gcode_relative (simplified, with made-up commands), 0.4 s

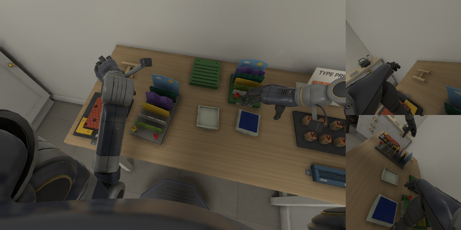R 461 -236 122, 10 5 -99, 28 96 8, 96, tips 15 -17 121, 21 110 122, 4 110 123, -13 111 119, -29 109 99. L 459 284 179, 38 7 -92, -57 -76 -30, 96, tips 15 29 113, 22 -122 113, 4 -123 115, -12 -123 111, -29 -119 90. Base. Head 12 62. Camera 96 12 657, 46 10 -88, 21 -98 0

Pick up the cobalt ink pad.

T1 G91 G1 X-2.7 Y0.5 Z-42.8 A0.6 B9.8 C8.5 S96.0
T2 G91 G1 X23.0 Y-32.4 Z22.9 A3.3 B-0.6 C-11.1 S96.0
